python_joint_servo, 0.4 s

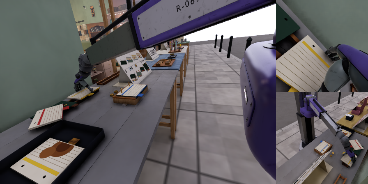R joints 7 78 302 7 -41 -27, 919 -85 833, 2 -16 -99, 97 22 -2, 93, tips 16 -18 118, 21 112 114, 4 112 119, -13 111 116, -29 101 98. Torso joints 700. Base. Camera 176 306 1107, 57 -73 -39, -81 -57 -12
arm.servo_j([0.122, 1.359, 0.302, 0.123, -0.721, -0.466])
arm.gripper.move(0.093)
arm.move_thumb(0.016, -0.018, 0.118)
arm.move_index(0.021, 0.112, 0.114)
arm.move_middle(0.004, 0.112, 0.119)
arm.move_ring(-0.013, 0.111, 0.116)
arm.move_little(-0.029, 0.101, 0.098)
torso.move(0.700)
base.move(0.000, 0.000, 0.000)

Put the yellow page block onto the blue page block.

arm.servo_j([0.121, 1.384, 0.298, 0.117, -0.745, -0.459])
arm.move_thumb(0.014, 0.013, 0.123)
arm.move_index(0.021, 0.096, 0.119)
arm.move_middle(0.004, 0.103, 0.121)
arm.move_ring(-0.012, 0.106, 0.118)
arm.move_little(-0.029, 0.102, 0.099)
